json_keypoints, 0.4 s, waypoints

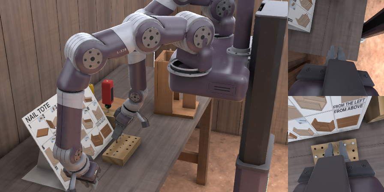R 406 -22 831, 43 0 -90, -1 -100 0, 22. L 314 370 888, 1 -52 -85, -100 0 -1, 13. Base. Camera -205 1259 1663, 33 -85 -42, -93 -36 0
{"right": {"points": [354.7, -22.0, 939.9, 406.2, -1.2, 831.5, 405.8, -43.2, 831.3]}, "left": {"points": [312.7, 432.1, 990.8, 297.9, 369.8, 888.1, 330.4, 369.8, 888.6]}, "base": [0.0, 0.0, 0.000]}

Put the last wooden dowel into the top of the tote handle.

{"right": {"points": [355.8, -22.2, 917.8, 407.3, -1.3, 809.4, 406.9, -43.3, 809.3]}, "left": {"points": [312.8, 432.3, 990.7, 298.0, 369.9, 887.9, 330.5, 370.0, 888.4]}, "base": [0.0, -0.2, 0.000]}
